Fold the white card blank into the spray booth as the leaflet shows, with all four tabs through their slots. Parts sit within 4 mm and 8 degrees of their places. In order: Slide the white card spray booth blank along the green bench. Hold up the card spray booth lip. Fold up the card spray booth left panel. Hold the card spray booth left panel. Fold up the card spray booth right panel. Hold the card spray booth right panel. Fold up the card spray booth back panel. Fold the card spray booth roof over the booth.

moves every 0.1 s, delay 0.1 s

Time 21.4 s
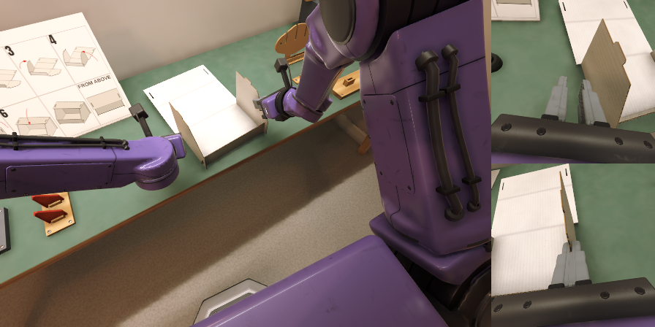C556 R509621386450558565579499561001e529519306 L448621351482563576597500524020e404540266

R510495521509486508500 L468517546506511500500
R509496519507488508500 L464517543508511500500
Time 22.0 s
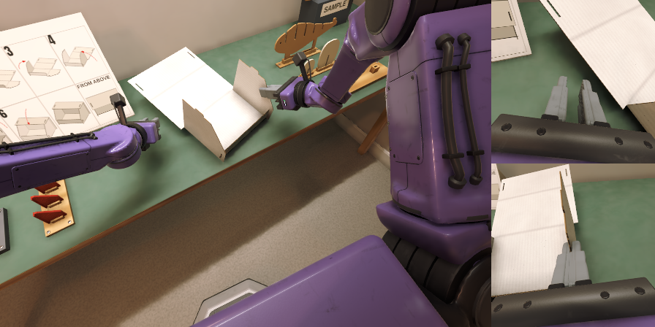C556 R513619396430542557563500578001e545526318 L429631376499553585600499502020e395558266

R501500501 L500521541
R501502501 L513513540
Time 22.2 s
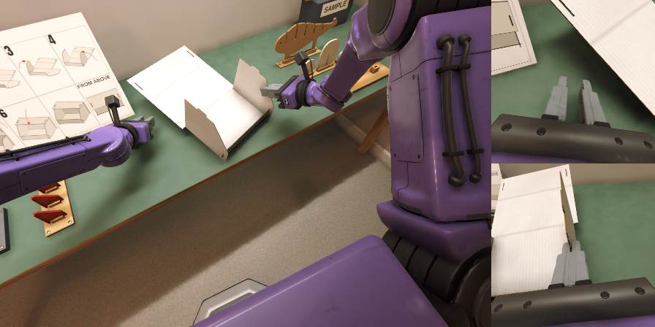C556 R514619397429541557562499578001e546527319 L424637383504551586600500495020e395567268

R501503501e497503502 L515503533
R500504500e496503502 L509496520500501500500
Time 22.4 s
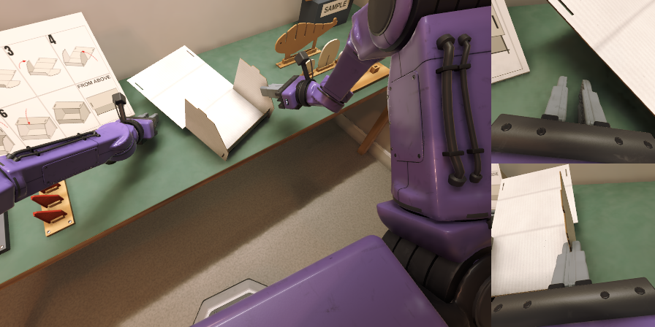C556 R513619397429541557562499578001e546527319 L425640390505550586600500494020e401571273

R498505501499500498500 L503489510500503499500
R494508504496500493500 L500481504501506499500
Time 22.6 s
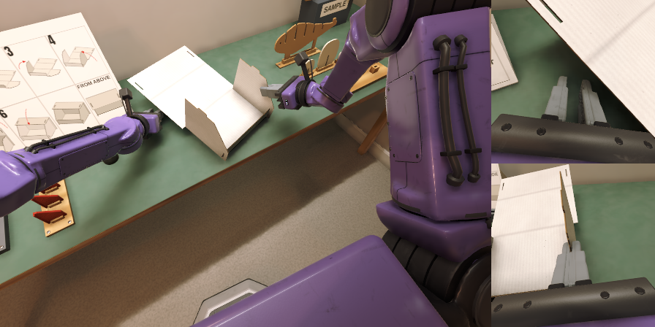C556 R513620397429541557562499578001e545527320 L427640395505550586600501494020e406572276

R490511508492500489500 L504471501501511500500
R487513510489500486500 L510458497501518500500
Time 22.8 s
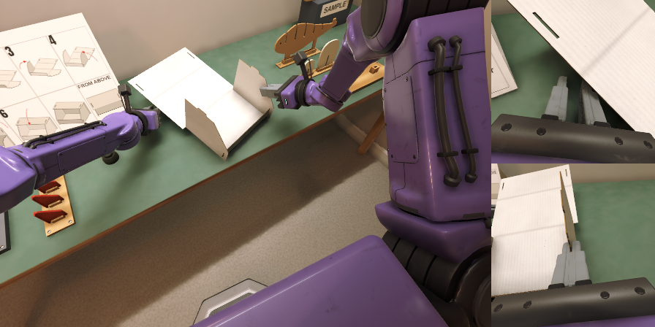C556 R513620398430543556562499578001e543527320 L427637396508550586600500490020e406570277

R487514509489499486500 L518449492501524500500
R490512507492499489500 L526445487501527499500
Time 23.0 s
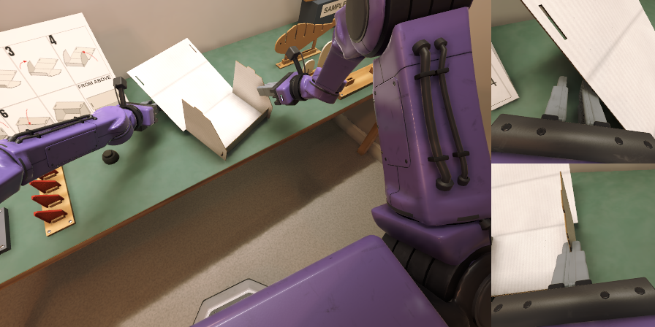C556 R511621400434553553562499578001e538527318 L429630395516549586598500481020e405565276

R493510504495499493500 L531446483501526499500
L531446482500523499500
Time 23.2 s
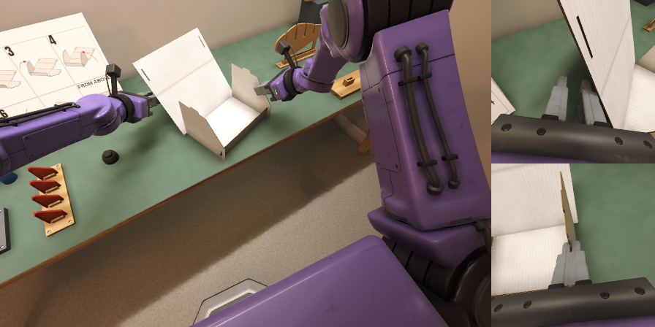C556 R509622401438561549562499578001e534528317 L433620393530548582594501465020e404558273

L529445483500519499500
R499507501 L526444485500515500500
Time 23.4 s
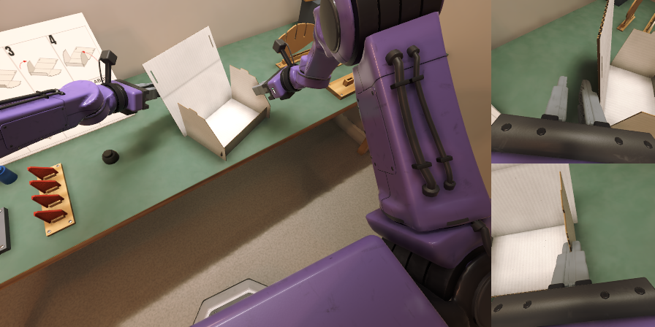C556 R508622401440564548562499579001e532528317 L438611390542547577587500452020e403551271

L527448484500511500500
L531454480
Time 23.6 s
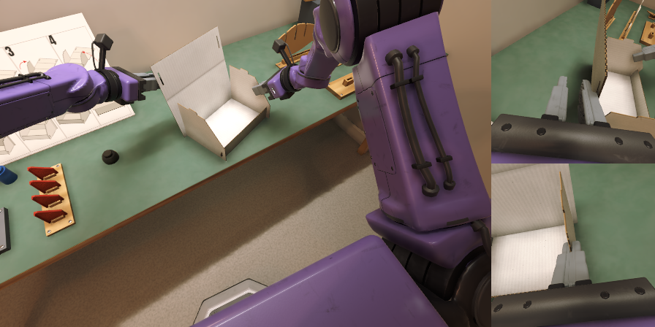C556 R508622401440564548561499579001e532528317 L443600386550547573582500443020e404545269

L538469475498503500500
L543490472496502502500
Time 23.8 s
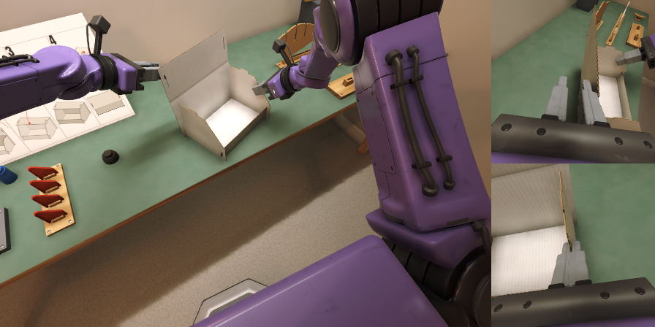C556 R508622401440564548561499579001e532528317 L448591383553547570580501439020e406538266

L544510472494501504500
R499505501 L540525477492501506500
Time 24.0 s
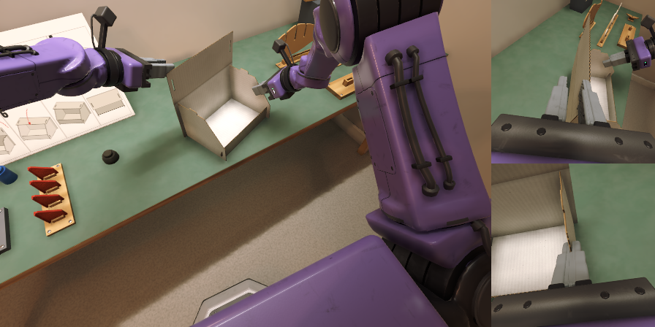C556 R508622402440564548561499579001e532528317 L455587377553549569579500439019e408532264

R499504501e494502499 L533531484491500507500
R499502501e494501498 L525533490491500507500
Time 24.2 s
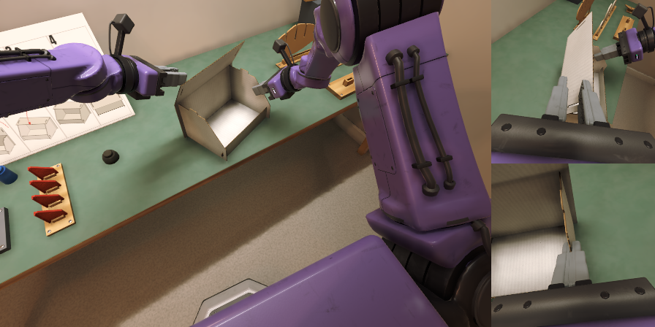C556 R508622401439564548561499579001e533528317 L463591372552553567579500438019e412528263

Re495500498 L517527494493500505500
L509517497
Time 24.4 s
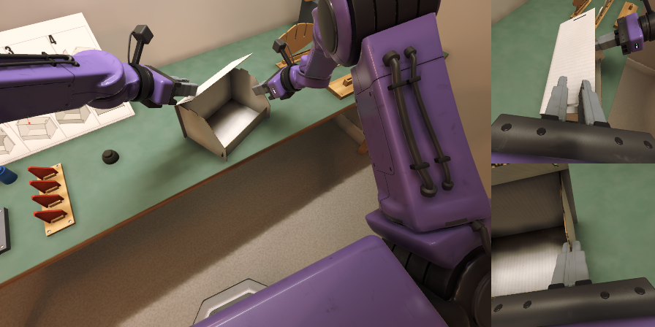C556 R508622401439564547561499579001e531528317 L468596370549559564579501439019e417526264

R499501501 L504507499
hold
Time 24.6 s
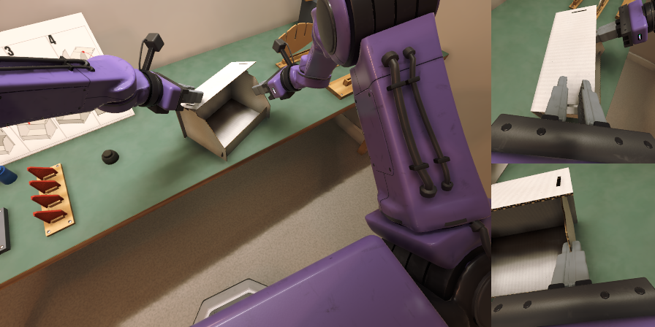C556 R508622401439564547561499579001e531528316 L470600369548562562579500439019e420526265

hold
hold
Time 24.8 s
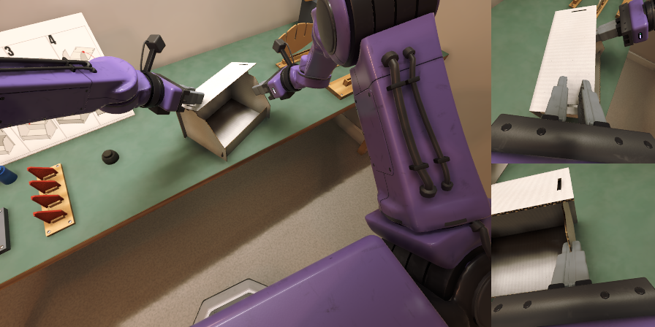C556 R508622401439564547561499579001e531528316 L470601369548563562579500439019e421526265

L501502500
L502504500499500501500
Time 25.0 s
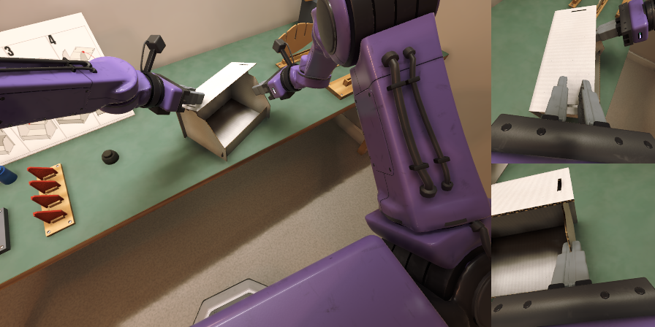C556 R508622401439564547561499579001e531528316 L470601369548563562579500438019e420526265

R500501501499501500500 L504505500498500501500
L504506500
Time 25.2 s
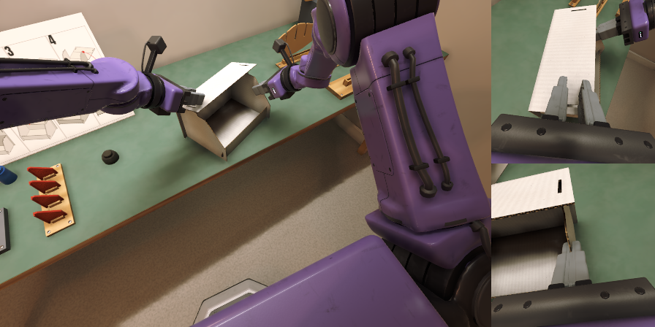C556 R508622401439564547561499579001e531528316 L470601368548563561579500438019e421526265

L503506499
L501507499
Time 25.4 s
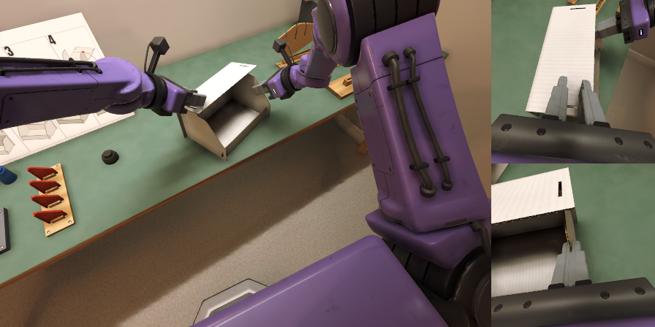C556 R508622401439564547561500579001e531528316 L471602368547564560579500438020e422526266

R499501501 L501508499
L501508499
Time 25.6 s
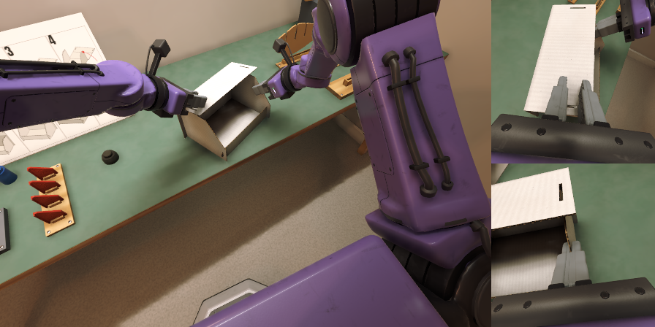C556 R508622401439564547561500579001e532528316 L471603368547564561579500438020e422526266

L501507499
L501508499
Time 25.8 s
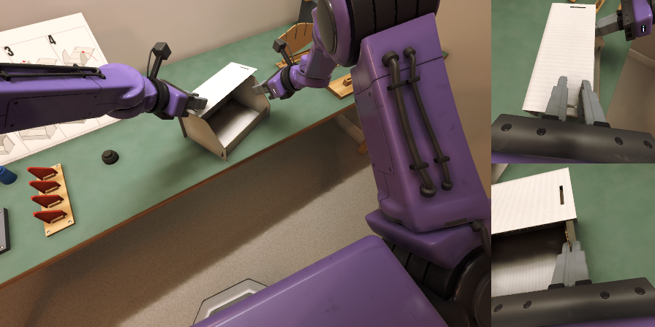C556 R508622401439564547561500579001e531528317 L471604368547564561579500439019e421527266

L502510499
L502512499499501501500
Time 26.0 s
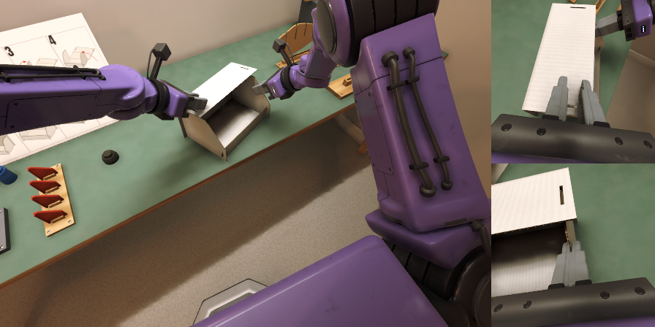C556 R508622401439564547561500579001e531528317 L471605368547563561579500439019e421527267

R500501501500500500500 L500501501500500500500
L500501501499500501500
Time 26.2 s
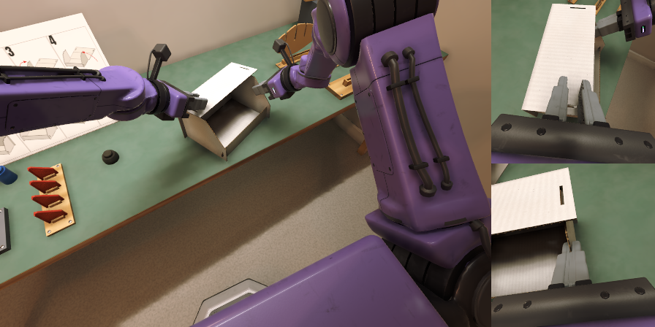C556 R508622401439564547561499579001e531528317 L471605368548563561579500439019e420528267

hold
hold
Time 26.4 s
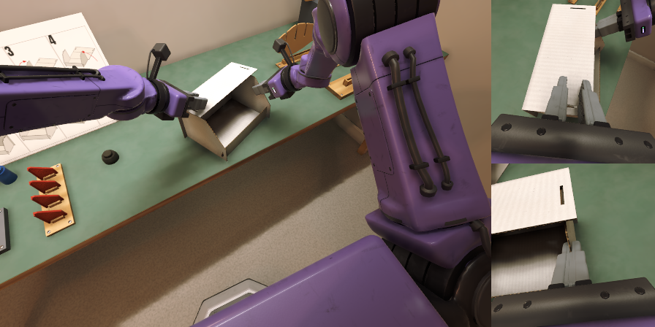C556 R508622401439564547561499580001e532528317 L471604368548563561579500439020e420527266

hold
hold
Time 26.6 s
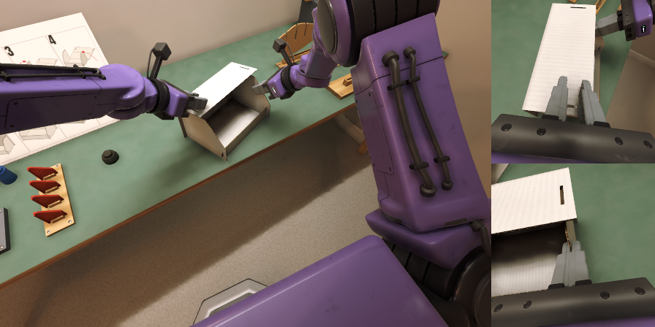C556 R508622401439564547561499580001e532528317 L471604368547564561579500439020e421527266

L500498500499501501500
R500501501499501501500 L500495501
L500494501499501501500
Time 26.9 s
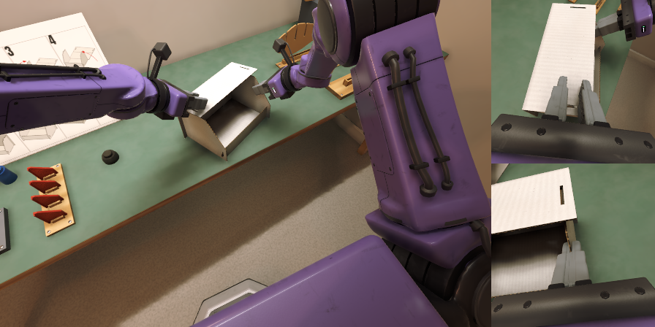C556 R508622401439564547561500580001e532528317 L471604368547564561579500439020e422527266

hold
R500501501
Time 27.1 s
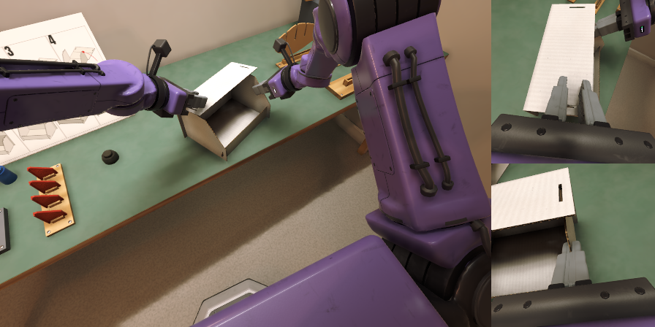C556 R508622401439564547561500579001e532528317 L471603368547565560579500438020e423526266

hold
hold
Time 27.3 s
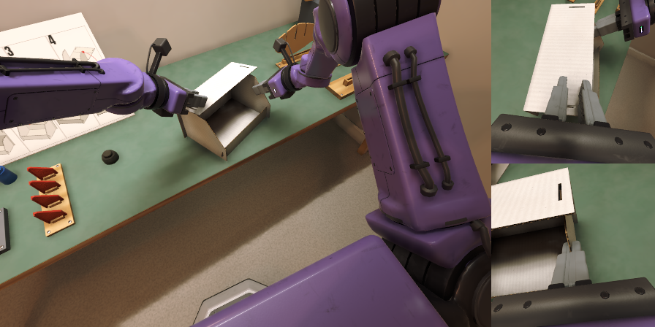C556 R508622401439564547561500579001e532528317 L471603368547565560578500438020e423526266

L500501500
L500502500
R500501501 L500504500
L501505500
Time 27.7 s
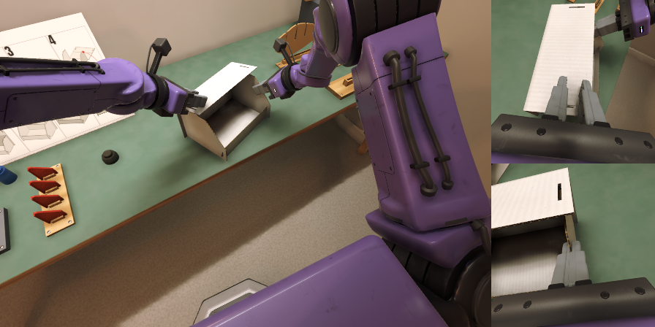C556 R508622401439564547561501579001e532528317 L471603368547565560578500438020e423526266

L501506500
L501507499
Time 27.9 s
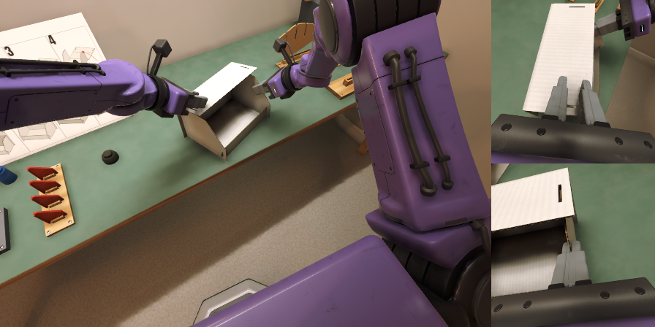C556 R508622401439564547561501579001e532528317 L471604368547565560578500438020e423526266

L501508499
L501508499
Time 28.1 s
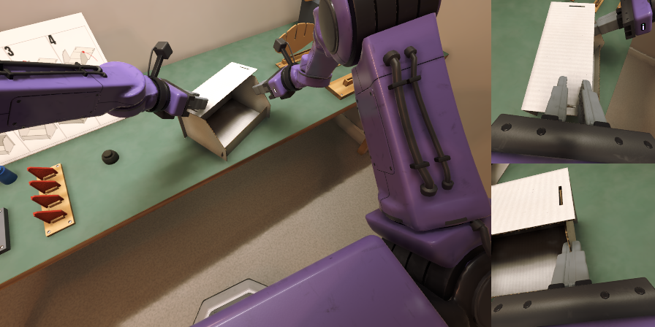C556 R508622401439564547561501579001e532528317 L472605368547565560578500438020e423527267

L501507500
L501507500
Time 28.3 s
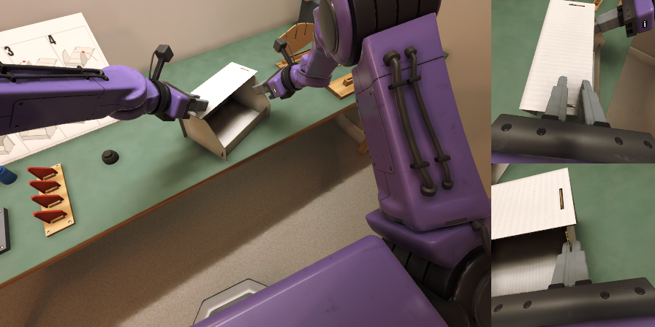C556 R508622401439564547561501579001e532528317 L472606368547565560578500438020e422527267

L501508500
L500507500
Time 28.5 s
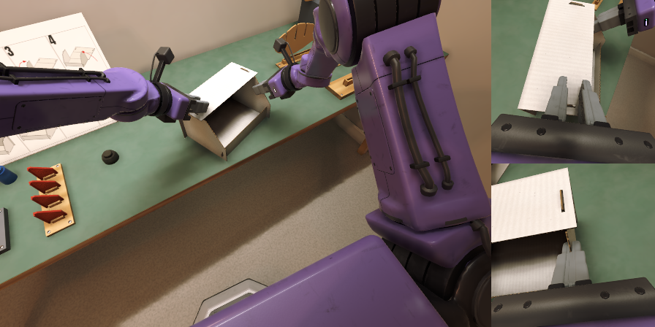C556 R508622401439564547561501579001e532528317 L472607368547565560578500438020e422528267

hold
hold
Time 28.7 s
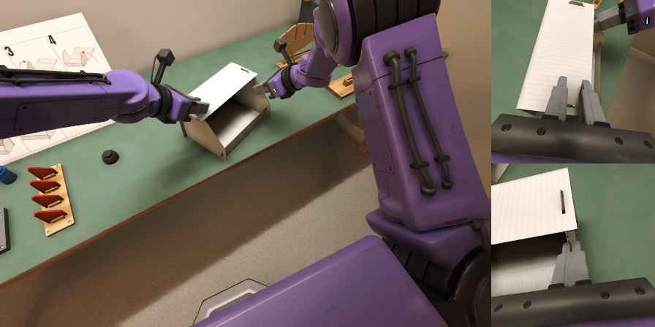C556 R508622401439564547561501579001e532528317 L472608368547564560578500438020e421529268

hold
L500501501500500500500
hold
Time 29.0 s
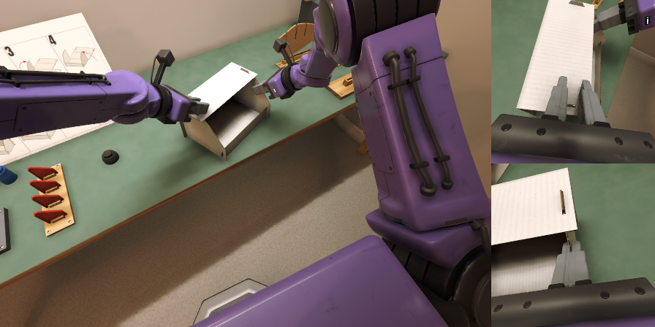C556 R508622401439564547561501579001e532529317 L472608368547564560578500438020e421529268

hold
hold
L500500500
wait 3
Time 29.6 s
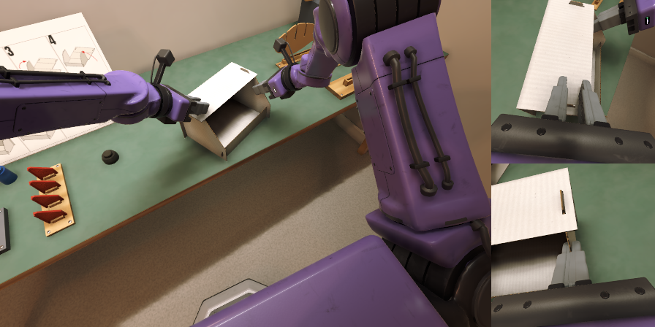C556 R508622401439564547561501579001e532528317 L472608368547564560578500438020e421529268

R500501501499500500533 L500500501500500500514
hold
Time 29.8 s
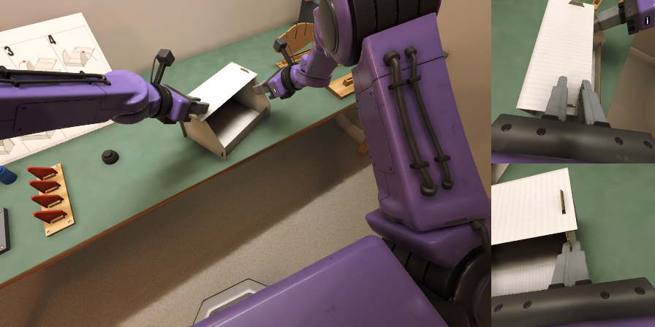C556 R508622401439564547561501579002e532528317 L472608368547564560578500438020e421529267

hold
hold
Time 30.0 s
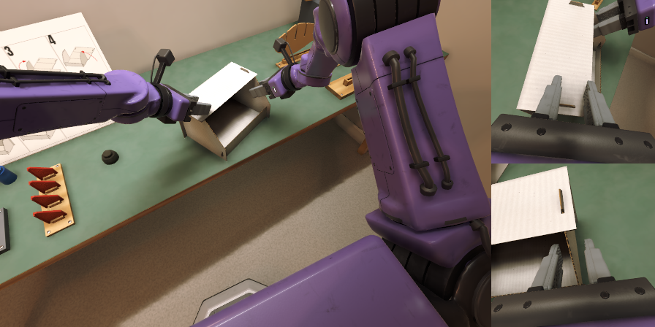C556 R508623401439564546561501579034e532529317 L472608368547564560578500438034e421529267

R501498499 L500499499
R505494496 L499493497499500500500
R511488492 L498485493
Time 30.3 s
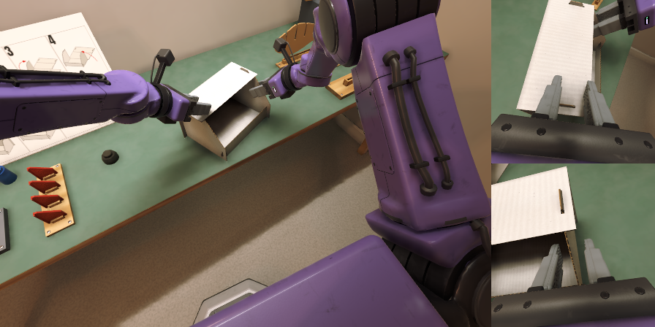C556 R508623401439564546561501579034e532528317 L472608368547564560578500438034e421529267

R517482487 L499475484
R521478486 L502468475
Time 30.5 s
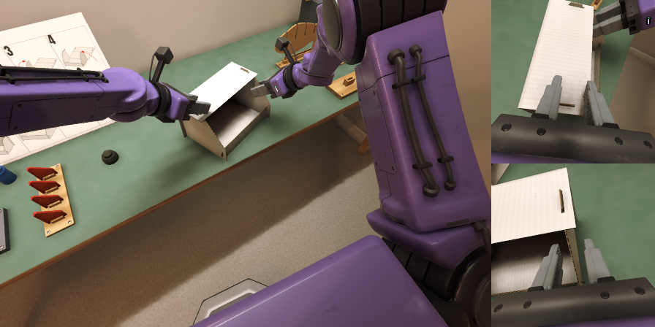C556 R510621400439564546561501579034e533527315 L472606367547565560578500438034e422527266

R527470495e511483488 L504467468
R532463506e514487491 L506469466
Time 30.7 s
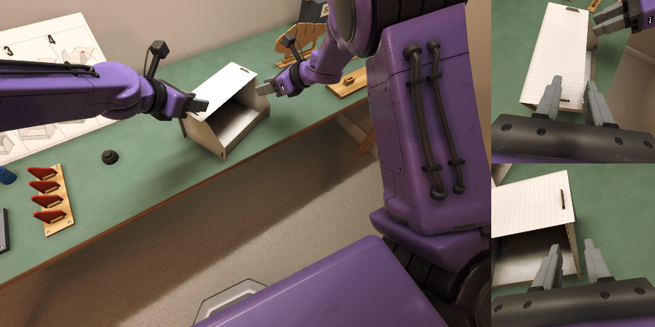C556 R514617398439564546561501579034e535523313 L472600363547565560579500438034e422522261

R532462516e515491496 L506474468
R527467519e514496500 L506478472
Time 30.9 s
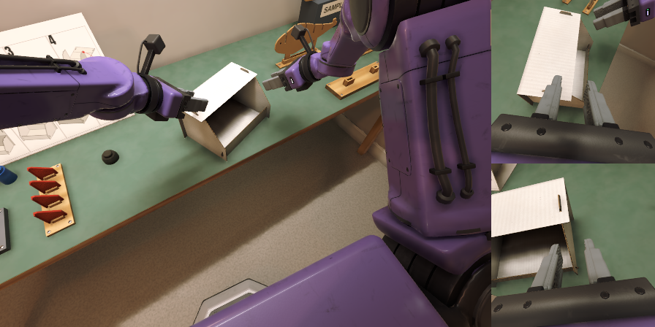C556 R519611398439564546561501579034e537520311 L473594357547564560579500438034e422517256

R517479515e509499502 L505482477
Re504500501 L503487483
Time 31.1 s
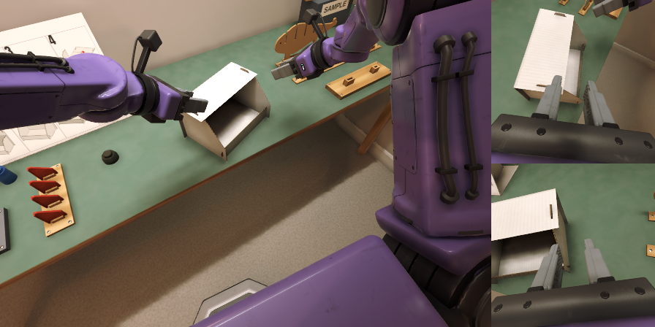C556 R525604401438564546561502579034e540519311 L474590351547565560579500438034e422513250

L502492490
R500500500
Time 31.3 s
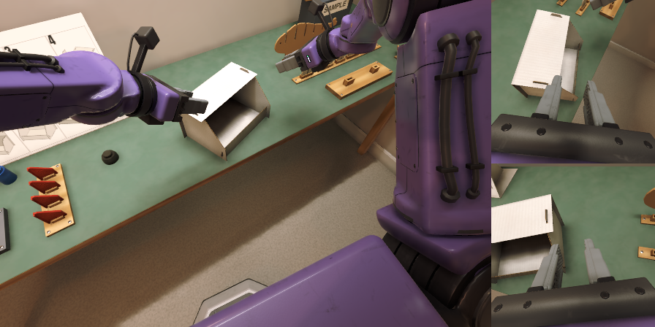C556 R527602403439564546561502579034e541519311 L474587348547565560579500438034e423510246

hold
hold
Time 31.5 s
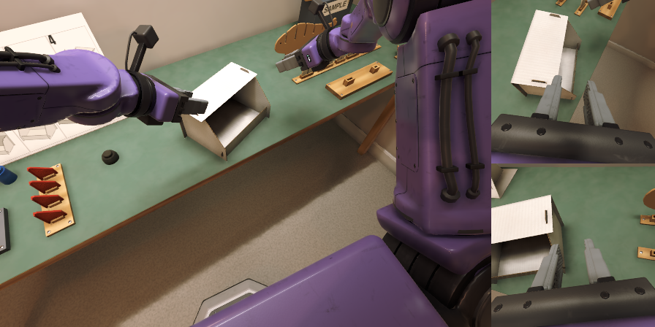C556 R527602403439564546561501579034e541519311 L475586347547565560579500438034e423510245

hold
hold
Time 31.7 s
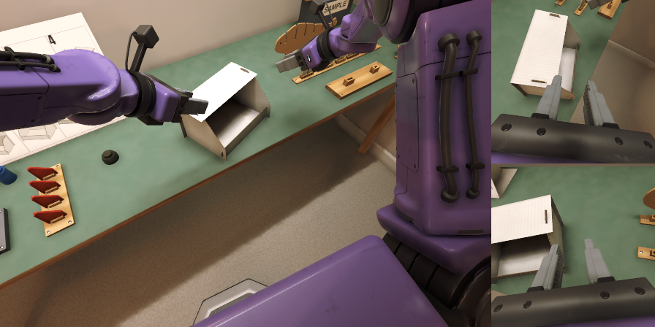C556 R527602403439564546561501579034e541519311 L475586347547565560578500438034e423510245

hold
hold
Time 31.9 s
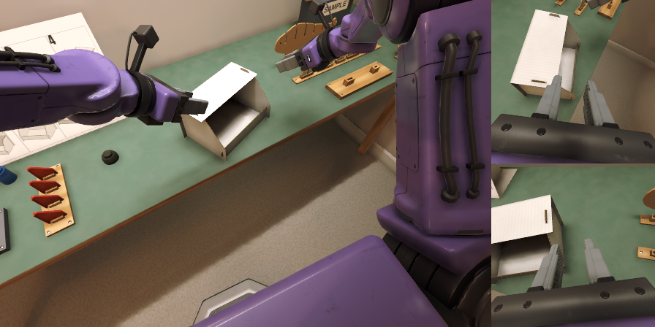C556 R527602403439564546561501579034e541519311 L475586347547565560578500438034e423510245

hold
hold
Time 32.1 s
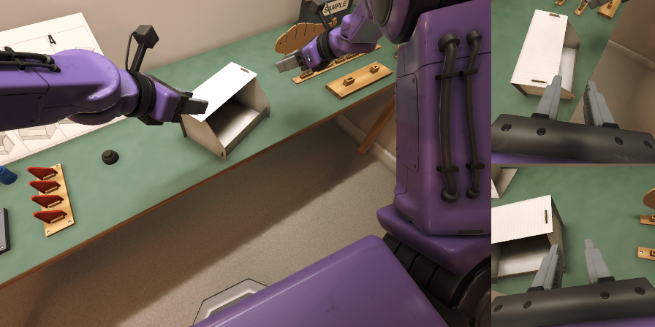C556 R527602403439564546561501579034e541519311 L475586347547565560578500438034e423510245

hold
hold
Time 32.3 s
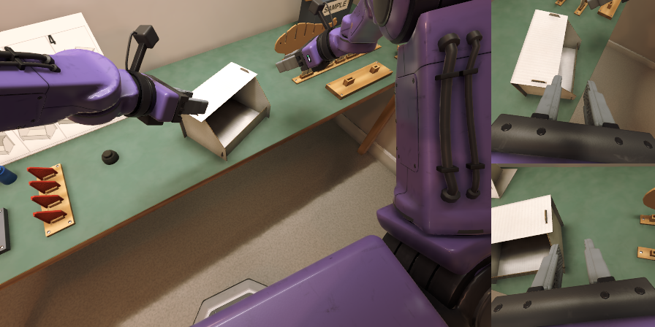C556 R527602403439564546561501579034e541519311 L475586347547565560578500438034e423510245

done
